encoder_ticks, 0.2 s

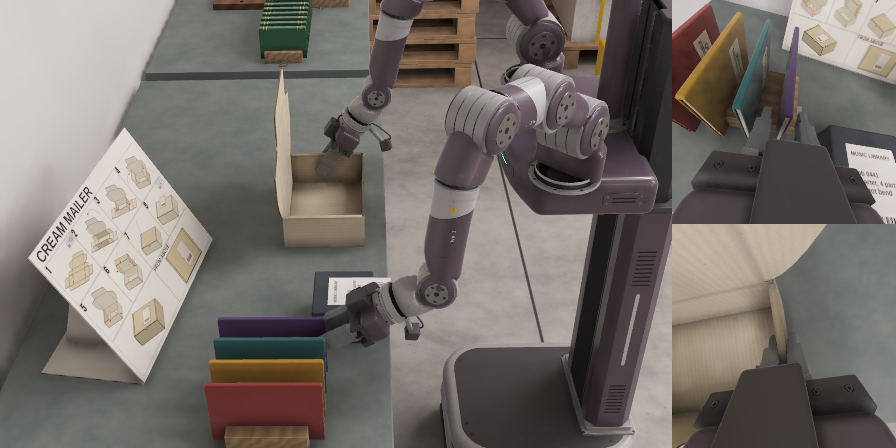R joints -6 29 45 92 10 -20 -4, 522 -150 46, 56 0 -83, 0 -100 0, 13. L joints 47 51 17 99 -55 -52 12, 510 464 92, 86 -1 -50, -1 -100 1, 35. Torso joints 714. Base. Camera 439 1548 1103, 3 -81 -58, -100 -1 -3
1976,2380,2556,3098,2159,1818,2006,13,2587,2633,2238,3180,1425,1454,2188,35,714,0,0,2048

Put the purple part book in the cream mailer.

1975,2379,2556,3099,2162,1817,2004,0,2565,2673,2232,3135,1445,1465,2194,35,714,0,0,2048
